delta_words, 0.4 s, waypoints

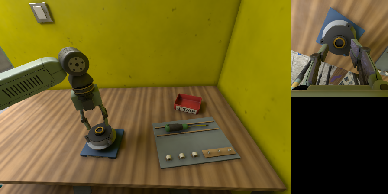R -211 381 377, 0 100 0, 92 0 39, 54. Base. Camera 511, -3 58 81, 100 6 0

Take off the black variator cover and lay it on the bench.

R down 34 tipaway 0 close 1 B500500500
